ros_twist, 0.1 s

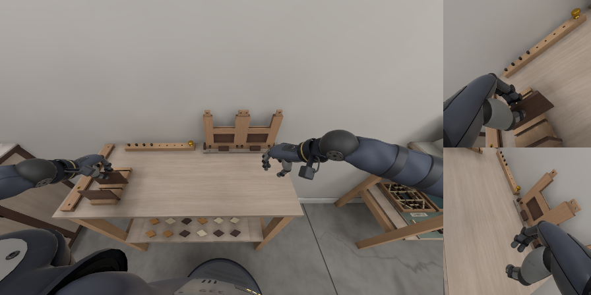R 464 -102 172, 1 0 -100, 54 84 0, 31, tips 15 24 124, 24 70 125, 6 70 125, -10 40 66, -21 39 59. L 350 526 114, 6 1 -100, -97 -23 -6, 2, tips 15 -38 124, 23 -54 125, 6 -55 125, -10 -40 60, -21 -40 54. Base. Head 12 47. Camera 127 17 617, 67 14 -73, 21 -98 0

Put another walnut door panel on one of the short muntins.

right_twist: {linear: {x: 0.000, y: 0.000, z: 0.000}, angular: {x: 0.00, y: 0.00, z: 0.00}}
right_gripper: {position: 0.031}
right_thumb: {thumb_x: 0.000, thumb_y: 0.000, thumb_z: 0.000}
right_index: {index_x: 0.000, index_y: 0.000, index_z: 0.000}
right_middle: {middle_x: 0.000, middle_y: 0.000, middle_z: 0.000}
right_ring: {ring_x: 0.000, ring_y: 0.000, ring_z: 0.000}
right_little: {little_x: 0.000, little_y: 0.000, little_z: 0.000}
left_twist: {linear: {x: 0.131, y: -0.217, z: 0.094}, angular: {x: 0.03, y: -0.15, z: 0.01}}
left_gripper: {position: 0.000}
left_thumb: {thumb_x: 0.000, thumb_y: 0.000, thumb_z: 0.000}
left_index: {index_x: 0.000, index_y: 0.000, index_z: 0.000}
left_middle: {middle_x: 0.000, middle_y: 0.000, middle_z: 0.000}
left_ring: {ring_x: 0.000, ring_y: 0.000, ring_z: 0.000}
left_little: {little_x: 0.000, little_y: 0.000, little_z: 0.000}
cmd_vel: {linear: {x: 0.000, y: 0.000}, angular: {z: 0.00}}
head: {pan: 0.00, tilt: 0.00}
